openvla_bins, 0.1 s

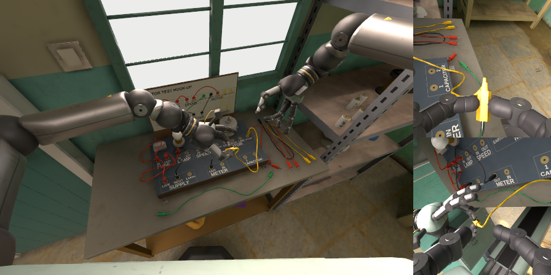R 194 -80 548, -67 65 35, 74 55 40, 21, tips 0 -20 144, 23 98 133, 0 19 146, -23 103 129. L 83 40 544, 83 45 33, -4 65 -76, 7, tips 0 15 130, 23 -78 145, 0 -10 131, -23 -78 145. Base. Head -1 50. Camera 659, 0 -64 -77

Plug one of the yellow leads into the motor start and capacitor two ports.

132 127 129 128 128 128 43 128 128 128 128 128 128 128 128 128 128 128 128 130 126 133 135 121 137 0 128 128 128 128 128 128 128 128 128 128 128 128 128 128 128 128 128
